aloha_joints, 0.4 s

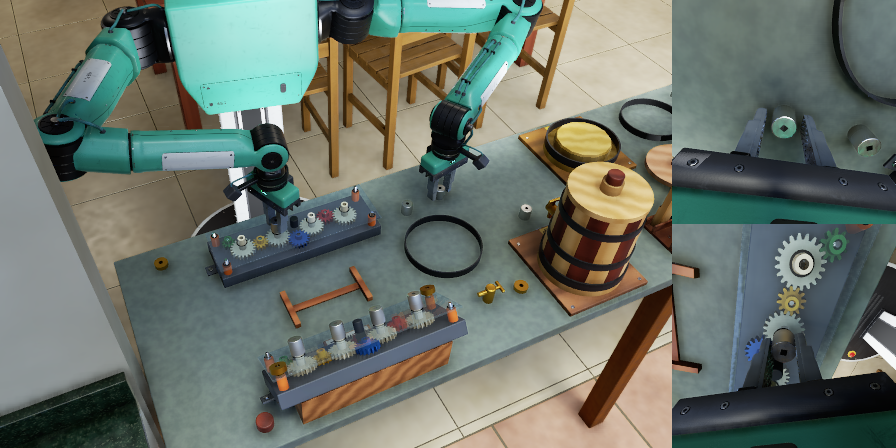R joints 94 20 -100 112 -90 81 -34, 466 -1 82, 1 0 -100, -82 -58 -1, 24. L joints 64 85 -80 130 78 -79 71, 387 398 21, 0 -1 -100, 43 -90 1, 39. Torso joints 585. Base. Camera 1423 -74 1092, -67 14 -73, 21 98 -1
[1.119, 1.478, -1.404, 2.268, 1.361, -1.379, 1.247, 0.35, 1.644, 0.348, -1.742, 1.948, -1.567, 1.406, -0.590, 0.22, 0.585, 0.000, 0.000, 0.000]

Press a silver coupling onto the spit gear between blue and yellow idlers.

[1.122, 1.481, -1.401, 2.272, 1.365, -1.383, 1.248, 0.35, 1.652, 0.352, -1.733, 1.956, -1.553, 1.414, -0.588, 0.00, 0.583, 0.000, 0.000, 0.000]
